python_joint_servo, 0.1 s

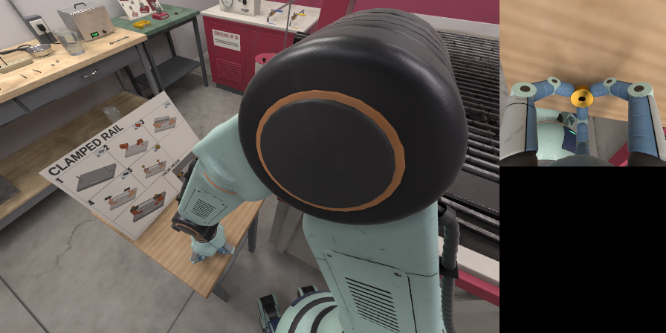R joints -46 20 130 -14 25 117, 238 266 885, 0 0 -100, 52 -85 0, 26, tips 0 -22 132, 18 10 132, -19 10 132. Torso joints 269. Base. Head -12 52. Camera 47 195 1512, 60 -13 -79, -21 -98 0
arm.servo_j([-0.798, 0.346, 2.264, -0.244, 0.437, 2.035])
arm.gripper.move(0.026)
arm.move_thumb(0.000, -0.022, 0.132)
arm.move_index(0.018, 0.010, 0.132)
arm.move_middle(-0.019, 0.010, 0.132)
torso.move(0.269)
base.move(0.000, 0.000, 0.000)
head.move(-0.209, 0.906)

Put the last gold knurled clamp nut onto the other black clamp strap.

arm.servo_j([-0.801, 0.275, 2.260, -0.211, 0.510, 1.978])
arm.gripper.move(0.011)
arm.move_thumb(0.000, -0.017, 0.129)
arm.move_index(0.010, 0.006, 0.127)
arm.move_middle(-0.011, 0.006, 0.128)
head.move(-0.209, 0.904)
